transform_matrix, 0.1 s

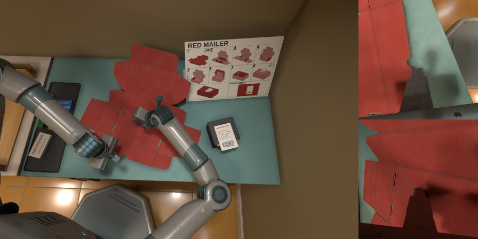R 613 25 817, -2 63 -78, 12 -77 -63, 0. L 415 -6 838, 5 -10 -99, -99 -15 -3, 0. Base. Camera 394 -320 1759, 31 15 -94, 44 -90 0
right matrix: 0.993 0.119 -0.023 0.613 0.107 -0.770 0.630 0.025 0.057 -0.627 -0.777 0.817; gripper: 0.000
left matrix: 0.143 -0.989 0.045 0.415 -0.984 -0.147 -0.099 -0.006 0.104 -0.030 -0.994 0.838; gripper: 0.000
base: 0.000 0.000 0.000

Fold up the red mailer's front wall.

right matrix: 0.993 0.115 -0.038 0.610 0.113 -0.778 0.617 0.025 0.041 -0.617 -0.786 0.808
left matrix: 0.143 -0.982 0.123 0.410 -0.984 -0.155 -0.088 -0.007 0.106 -0.109 -0.988 0.813
